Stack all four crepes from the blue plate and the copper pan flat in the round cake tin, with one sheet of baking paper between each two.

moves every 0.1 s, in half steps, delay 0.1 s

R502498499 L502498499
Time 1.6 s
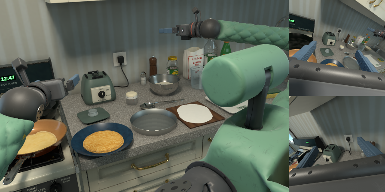C523 R525541558419507558558510581110e693563522 L433555426504507600599487497110e416600257

B495500500
B484500500
R506494495 B468500500
L510492488 B455500500
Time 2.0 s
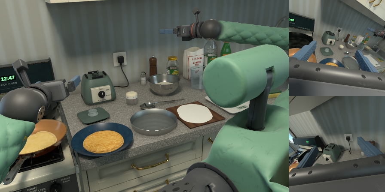C523 R527542556419508558558510581110e695563520 L435556425504507600599487497110e418600255

B445500500
B441500500
B441500500
B449500500
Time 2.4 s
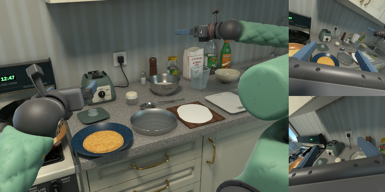C523 R543541538419507558558509581110e709563505 L451555406504507600599488497110e432600239

B461500500
B476500500
hold
hold
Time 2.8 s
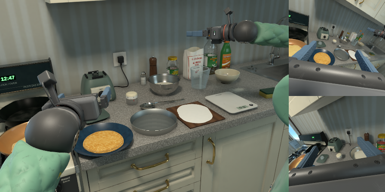C523 R552541528419507558558510581110e719562493 L460555396504507600599487497110e442601228

hold
hold
hold
hold
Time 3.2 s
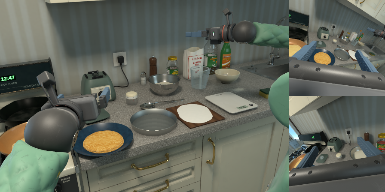C523 R552542528419507558558509581110e720562492 L459555397504507600599487497110e443600227

hold
hold
R502498499 L500498500
hold
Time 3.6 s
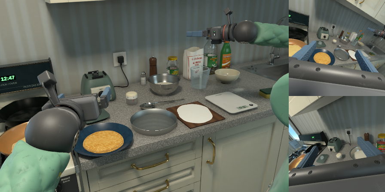C523 R552541528419507558558509581110e720563492 L460555397504507600599487497110e443600227

L501494497
L499492498
R502498499 L496488500
L492484502499498498500
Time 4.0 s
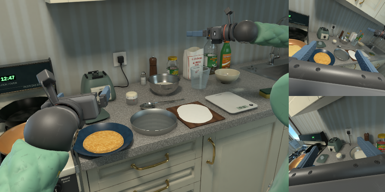C523 R552541528419507558558509581110e720563492 L459554397504507600599487497110e443600227

L488482503
L488478503501498497500
L487476504501498497500
L485472505501498497500
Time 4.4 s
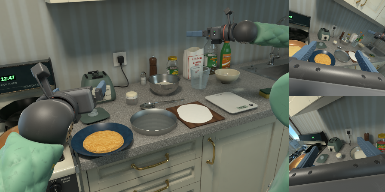C523 R552541528419507558558509581110e720563492 L457551398503507600599486498110e439602231

L484468508498498496500e469516542
L484464508498498496500e468510544
L485462510498496496500e467506547
Re496496500 L481466516497496495500e465506552
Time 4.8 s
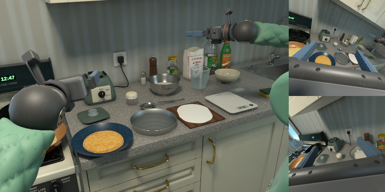C523 R552541528419507558558510581110e720562493 L453545400502508600599483500110e434605238

L468474529496498491500e461506561
L448498552488498484500e455504576
L432526575479496479500e452496588
L429548588474494479500e455490586
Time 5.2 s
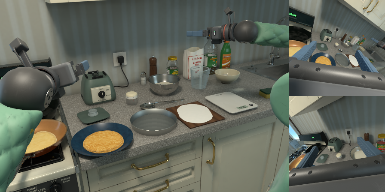C523 R552541528419507558558509581110e720562492 L444542408501515599597475503110e427605250

L435558594472494480500e458484592
L443562597469494482500e460478595
L449566596466494485500e463472598
L454568593465492488500e469466600
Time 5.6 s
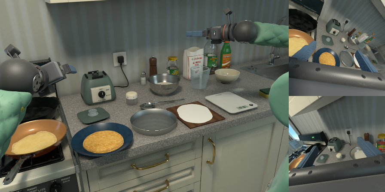C523 R552541528419507558558509581110e720562492 L431555428501535594592463513110e418602267

L458568592464492491500e474458597
L461568588463490493500e478454597
L463564578464488495500e485448592
L464562569463488498500e490444589
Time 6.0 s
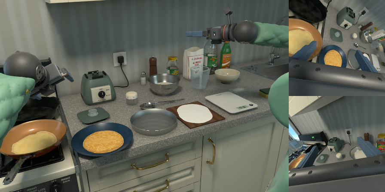C523 R552541528419507558558509581110e720563492 L422570447499557582588462528110e413594286

L466556559465486501500e496440584
L466548548466486503500e501440580
L466542539467484505500e505440578
L464536531470484506500e508440572
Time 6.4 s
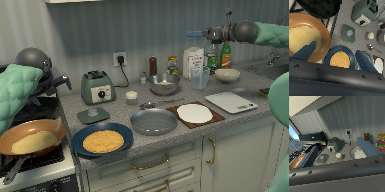C523 R552541528419507558558510581110e720563492 L414581459492576565585472544110e412582302

L465528524472484507500e511444564
L463520516475484508500e513446558
L467512510478486509500e513452554
L469508504479486508500e514456547
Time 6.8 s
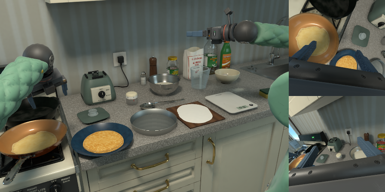C523 R552541528419507558558510581110e720563492 L407587464482586547580485558110e414570314

L472504502481488507500e514462542
L478500500486490507500e511470537
L480498496489492505500e510476529
L485498496493494504500e508482525
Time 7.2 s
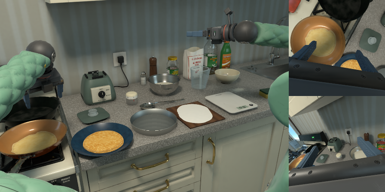C523 R552541528419507558558510581110e721563492 L402589465474590535576497565110e417561321

L489496496495496503500
hold
L498498496
hold
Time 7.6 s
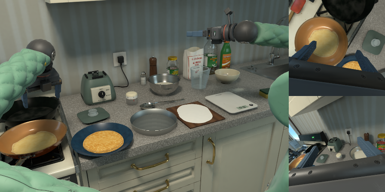C523 R552541528419507558558510581110e721563492 L400589465472591531574500567110e418558323

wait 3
L501496497
L502496495
L501494493
hold
hold
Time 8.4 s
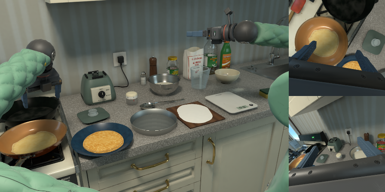C523 R552541528419507558558510581110e721563492 L400588465472591531575500567110e418558322

L501498497
L501500497500500500469
L497518499
L496542502501498502460
L493570504501498502460
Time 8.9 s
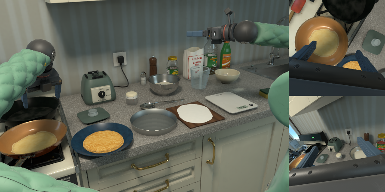C523 R552541528419507558558510581110e721563492 L400589465472591531575500567105e418559322

L492584506500500500460e488534512
L490590507502500499468e487538515
L490586507e488536517
L492568506e491530518
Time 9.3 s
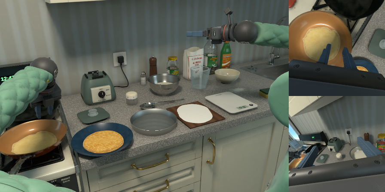C523 R552541528419507558558510581110e720563492 L398606467471591531574500567032e416565323

L495548503500500500500
L497526499
hold
hold
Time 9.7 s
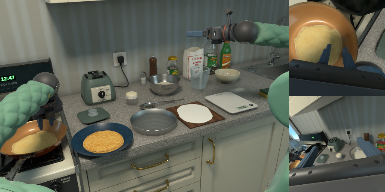C523 R552541528419507558558510581110e721563492 L397617468471591531574500567032e415569324

hold
L499496498
hold
L499496498
L499496498
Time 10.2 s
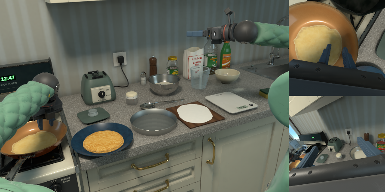C523 R552541528419507558558510581110e721563492 L397617468471591531574500567032e415569324

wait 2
L498500496
L497512495
L496526493
L496532493
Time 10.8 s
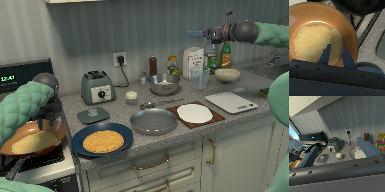C523 R552541528419507558558510581110e721563492 L396618468471591531574500567032e414569324

L495528494
L497522495
L500516496
L501510497
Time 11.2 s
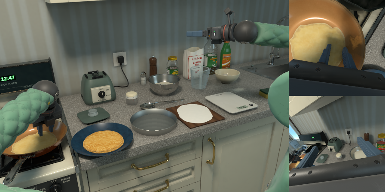C523 R552541528419507558558510581110e721563492 L396624467471591531574500567032e414572323

L501506497
L499504498
L498504496
L501504497
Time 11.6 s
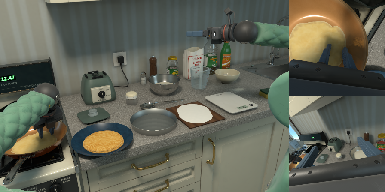C523 R552541528419507558558510581110e721563492 L396626467471591531574500567032e413573323

L501504497
L501504497
L498504496500500500490
L498502496
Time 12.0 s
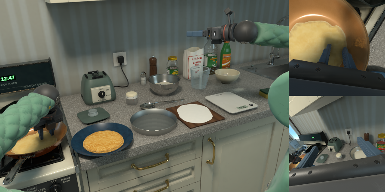C523 R552541528419507558558510581110e721563492 L396628467471591531574500567032e413574323

L497502495500500500490
L496504493500500500490
L496504493500500500490
L495504494500500500494
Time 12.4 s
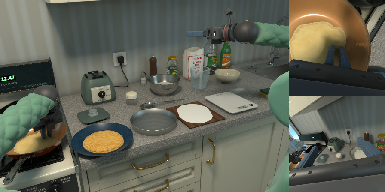C523 R552541528419507558558510581110e721563492 L395628467471590532574500567012e413574323

L495504494500500500494
L495504494
L497504495500500500495
hold
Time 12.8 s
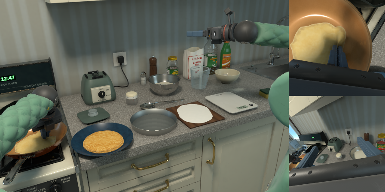C523 R552541528419507558558510581110e720563492 L395628466471590532574500567004e413574322

hold
hold
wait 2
R504508494495506498497 L496478493500504500506
R506520490490514498500 L495450489500508500500
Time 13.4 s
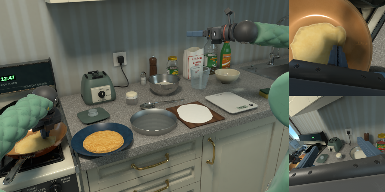C523 R552541528419507558558510581110e720563492 L395628466471590532574500567003e413574322

R510534484485522496500 L492416484502512499500
R513542480479528494497 L496396482503514501500e508470489
R515548480475530494500 L503386488503516501500
R516550479475530494497 L516390497503518501500
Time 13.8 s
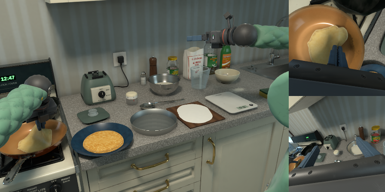C523 R554548526428516567569516571104e719558491 L393614464474590535579500561003e414571318

R517552480477532494500 L539402512503520501500
R515550481477532494497 L561416524504520503500
R515548481477530494500 L580434532504518503500e511470537
R516550479475530494497 L590448534503518501500e511472541
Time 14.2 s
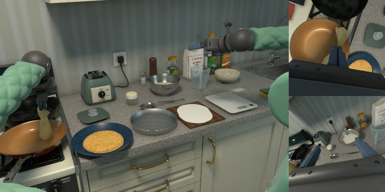C523 R557559523445530578583524550098e714547489 L400594466478589540587499550003e416565319

R517550476477530494500 L600464536503518501500e509478542
R517550476474530493497 L604480536503518501500e508486543
R515550477474530493500 L603498532503516501500e507492541
R517550476475532494497 L606508531503514501500e506496544
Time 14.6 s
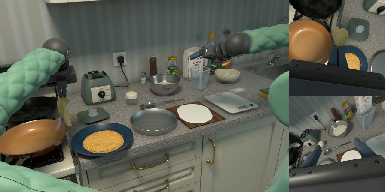C523 R560570519463546581592527528092e706536487 L420587474482588544592500539003e418559325

R516550474477532494500 L607516528503514501500e506496544
R516548474477530494497 L604518527503514501500
R516550474475530494500 L606522526502514499500
R516550474475530494497 L604528527502510499500
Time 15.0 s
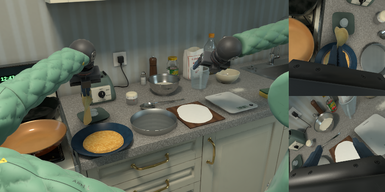C523 R564581514483561578597525502086e697526486 L441590480485587547595500530003e420557332

R516550474475530494500 L600530527500508500500e512494556
R515548472477532494497 L595532525500508500500
R515548472477532494500 L573524518
R512550474475530494497e445490520 L552518510502504499500
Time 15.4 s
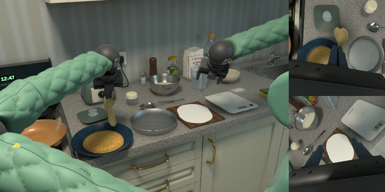C523 R567592510501573568595520477080e688521486 L462596486488587548597500524003e422555342

R512564474475530494500e448500530 L526506503
R514578473475530494497e445506533
R513594472477528494500e439510539
R510596475479526494497e441518542
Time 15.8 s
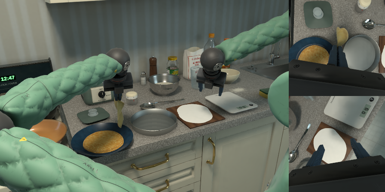C523 R570605505517583552588510454074e679519490 L468599488489587548598500522003e423555346

R509580482482522495500
R507556488488516497497
R503526492493508499500
R501506493497502499497
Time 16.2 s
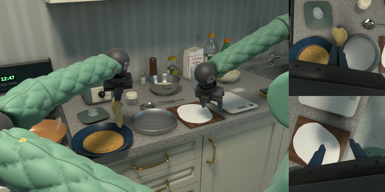C523 R571622502527588538580501440068e671522496 L468599488489587548598500522003e423555346

hold
R501496497500500500497 L501498497
hold
R499498498501500502497
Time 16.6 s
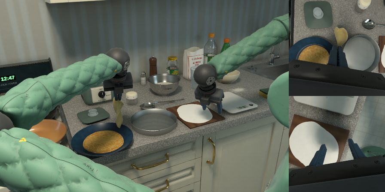C523 R572623501528589536580500439062e671523496 L468599488489587549598500522003e423555346

hold
R500496496500500500497 L501498497
hold
R501496497500500500497
